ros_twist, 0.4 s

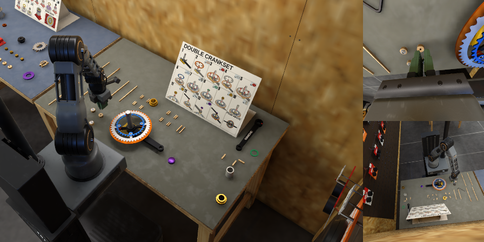R 355 198 80, 1 0 -100, -2 -100 0, 8. Base. Camera -302 -723 1273, 51 36 -78, 58 -82 0

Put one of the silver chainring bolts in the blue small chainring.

twist: {linear: {x: 0.049, y: -0.216, z: 0.151}, angular: {x: -0.01, y: 0.00, z: 0.18}}
gripper: {position: 0.000}
cmd_vel: {linear: {x: 0.000, y: 0.000}, angular: {z: 0.000}}
